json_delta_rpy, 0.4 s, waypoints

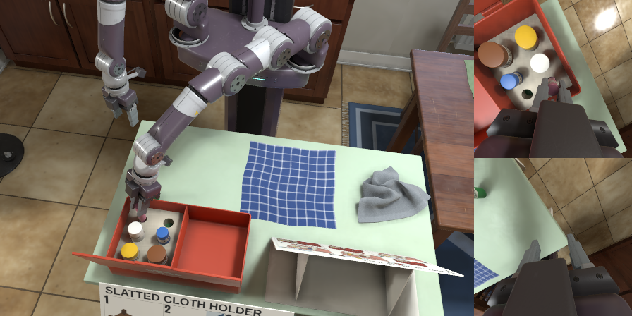R 346 -309 149, 0 0 -100, -26 -96 0, 56. L 613 -154 105, 28 -17 -94, -52 -85 0, 21. Base. Camera 1094 244 1155, -57 -14 -81, -28 96 3

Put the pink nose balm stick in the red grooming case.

{"right": {"position": {"x": -0.1, "y": -0.1, "z": 0.0}, "rotation": {"roll": -0.1, "pitch": 0.0, "yaw": 0.0}}, "left": {"position": {"x": 0.5, "y": -0.8, "z": -28.2}, "rotation": {"roll": 0.0, "pitch": -0.1, "yaw": 0.0}, "grip": 0.16}}
